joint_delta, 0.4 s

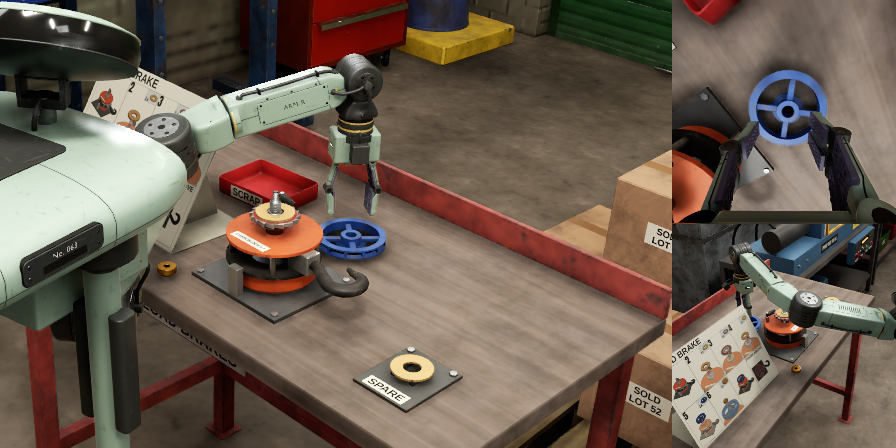R joints -29 103 83 64 -99 -102 97, 849 -40 90, 0 0 -100, 72 -69 0, 63. Torso joints 608. Base. Camera -752 -965 1009, 76 45 -46, 53 -84 5

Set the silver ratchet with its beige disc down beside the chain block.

R424565429596431436649536 T499
